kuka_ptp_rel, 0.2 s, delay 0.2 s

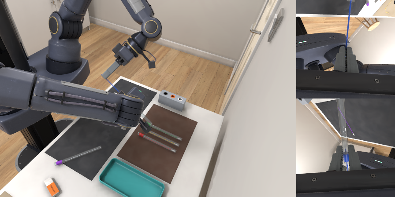R joints 5 58 28 74 7 72 30, 478 37 137, -43 66 -62, -38 -75 -54, 11. L joints -11 32 -7 97 30 80 10, 384 48 205, -44 -66 -62, 38 -76 53, 1. Torso joints 493. Camera 752 -396 651, -29 65 -70, 88 46 6

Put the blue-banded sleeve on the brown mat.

R: GRIP(0.0)
L: PTP_REL {A1 0.93, A2 3.46, A3 0.03, A4 -3.82, A5 -0.06, A6 0.61, A7 -0.46}
L: GRIP(0.1)
